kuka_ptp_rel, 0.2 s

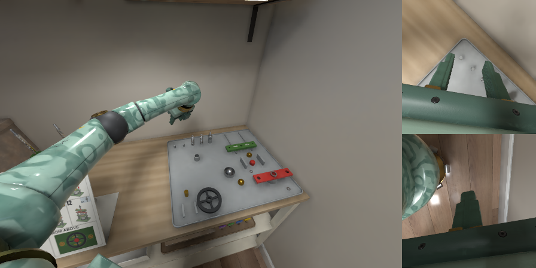R joints -7 13 -26 42 -2 -19 -3, 151 -289 466, 19 -5 -98, 66 -73 17, 0. L joints 84 30 -73 65 86 -125 -43, 640 344 1052, 23 51 -83, 91 -42 -1, 45. Torso joints 367. Base. Head 20 38. Camera 137 29 1416, 74 27 -61, 34 -94 0

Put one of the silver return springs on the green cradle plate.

L: PTP_REL {A1 -2.40, A2 -3.66, A3 -2.30, A4 -3.21, A5 -12.62, A6 15.01, A7 -14.59}
L: GRIP(41.9)
